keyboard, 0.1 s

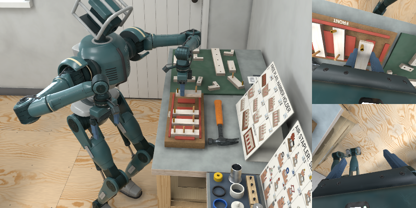R -224 857 1086, 0 100 0, -59 0 -81, 110. L 108 920 1454, 1 100 0, 12 0 99, 37. Base. Camera 1899, -2 56 83, 100 3 0

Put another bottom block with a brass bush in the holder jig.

L> a2 f13 s2 x9
